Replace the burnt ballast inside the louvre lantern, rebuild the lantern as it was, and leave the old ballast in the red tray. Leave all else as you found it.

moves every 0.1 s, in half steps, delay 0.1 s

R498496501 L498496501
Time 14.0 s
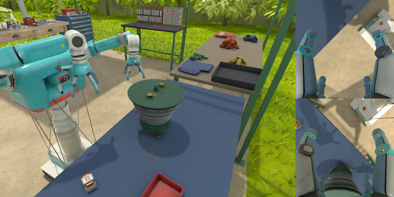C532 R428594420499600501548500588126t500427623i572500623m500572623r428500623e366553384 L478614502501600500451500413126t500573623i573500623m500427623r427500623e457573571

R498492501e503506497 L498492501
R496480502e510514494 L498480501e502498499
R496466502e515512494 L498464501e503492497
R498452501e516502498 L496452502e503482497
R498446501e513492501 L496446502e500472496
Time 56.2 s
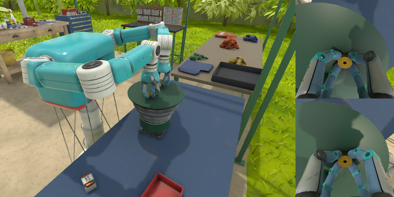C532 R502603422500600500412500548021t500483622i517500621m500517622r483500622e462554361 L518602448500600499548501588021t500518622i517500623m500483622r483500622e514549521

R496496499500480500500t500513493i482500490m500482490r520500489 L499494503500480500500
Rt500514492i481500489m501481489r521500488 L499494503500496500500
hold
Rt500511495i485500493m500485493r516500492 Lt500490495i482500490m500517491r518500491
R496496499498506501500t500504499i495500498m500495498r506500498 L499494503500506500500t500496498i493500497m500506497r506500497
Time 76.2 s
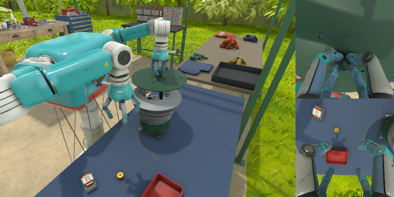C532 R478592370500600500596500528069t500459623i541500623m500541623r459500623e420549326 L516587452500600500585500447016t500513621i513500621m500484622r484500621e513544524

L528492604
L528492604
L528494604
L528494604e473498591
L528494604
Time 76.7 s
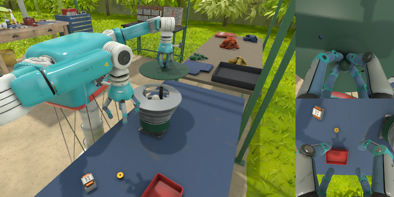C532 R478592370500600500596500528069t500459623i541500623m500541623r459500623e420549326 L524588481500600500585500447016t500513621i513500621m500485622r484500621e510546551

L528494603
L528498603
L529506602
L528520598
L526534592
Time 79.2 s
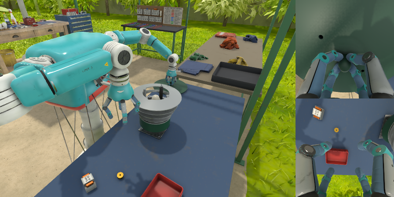C532 R478592370500600500596500528069t500459623i541500623m500541623r459500623e420549326 L549662561500600500585500447016t500514621i513500621m500485622r484500621e491572588

Lt499469473i458499455m499544449r544499450
Li458499456m499544449r544499450
Lt499469474i458499456m499544449r544499450
L498496501t500482489i473499482m499530479r529499479
Lt500500499i499500500m500501500r501500500
L497494499t500501500i501500500m500499500r499500500
L497494499t500502500i502500500m500498500r498500500
L498480501t500502499i502500499m500498499r498500499
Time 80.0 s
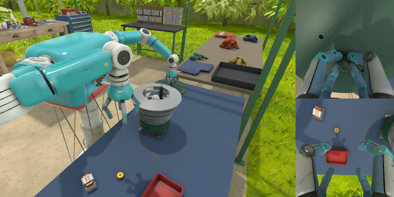C532 R477592370500600500596500528069t500459623i541500623m500541623r459500623e420549326 L549662561500600500585500447020t500516621i516500622m500483623r482500622e491573587

L498452501t500508500i509500500m500492500r493500500
L498426494t500519501i519500500m500481500r481500500
L496408487t500522502i523500501m500478501r478500501
L491402473500502500500m500484501r484500501
L484404459500508500500
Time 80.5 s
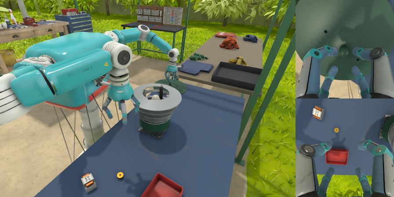C532 R477592370500600500596500528069t500459623i541500623m500541623r459500623e420549326 L548648560500600500585500447054t500534622i532500623m500467623r467500623e489565590

L481410443500512500500m500497500
L477416430501516502500t500501500
L474424422501518502500
L476430420500520500500e515476482
L476434420498522501500
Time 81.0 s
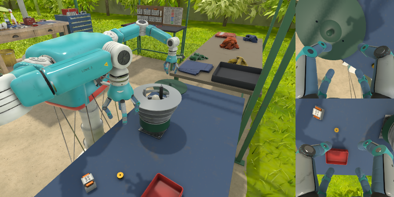C532 R477592370500600500596500528069t500459623i541500623m500541623r459500623e420549326 L543624544500600500578500437069t500541623i541500623m500459623r459500623e488557589

L472432416498522501500
L472432416500520500500
L475434418500520500500
L474438414501522502500
L474446409501522502500
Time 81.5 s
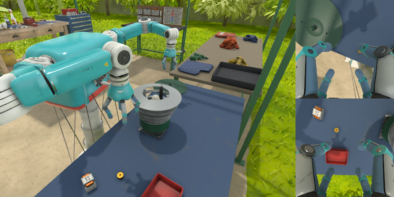C532 R477592370500600500596500528069t500459623i541500623m500541623r459500623e420549326 L536606521501600500563500423069t500541623i541500623m500459623r459500623e495552581

L472454404498522501500
L474462401498522501500
L475474399500522500500e540492424
L476488396500520500500e537490414
L476494394500520500500e534498406
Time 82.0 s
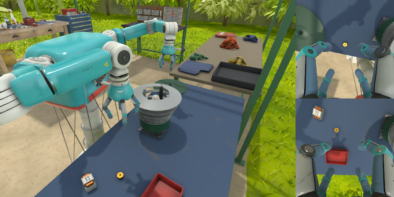C532 R477592370500600500596500528069t500459623i541500623m500541623r459500623e420549326 L529595494500600500546500411069t500541623i541500623m500459623r459500623e507550563

L475496392500520500500e528500406
L476498394498518501500e521500405
L476498394497514499500e515504405
L476498394499508498500e507500401
L476498396500504500500e500498397
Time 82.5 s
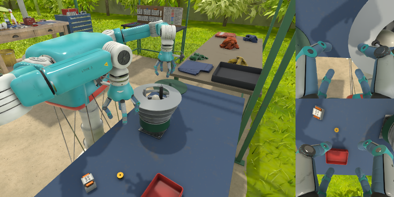C532 R477592370500600500596500528069t500459623i541500623m500541623r459500623e420549326 L523595465500600500530500404069t500541623i541500623m500459623r459500623e514550536

L474498397
L476498403
L480496414
L484496432
L487498456
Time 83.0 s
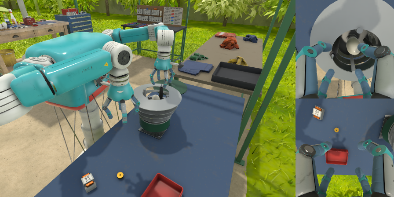C532 R477592370500600500596500528069t500459623i541500623m500541623r459500623e420549326 L517595438500600501528501404069t500541623i541500623m500459623r459500623e511549509

L494498481
hold
hold
hold
L484514509499502498500
